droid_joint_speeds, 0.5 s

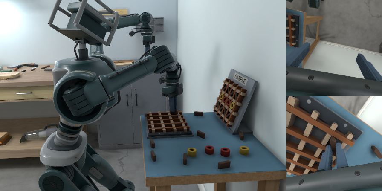R joints 112 -14 -112 72 117 -75 123, 417 133 59, 4 -5 -100, 71 70 0, 11. L joints 14 129 6 108 133 -98 18, 307 394 281, 0 0 -100, 0 100 0, 110. Torso joints 325. Base. Camera 235 -1035 491, 3 96 -29, 100 -4 -3

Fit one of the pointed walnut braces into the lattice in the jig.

[-0.08, 0.07, 0.01, 0.01, 0.01, 0.06, -0.05, 1.00, 0.00, 0.00, 0.00, 0.00, 0.00, 0.00, 0.00, 0.00, 0.000, 0.000, 0.000, 0.000]
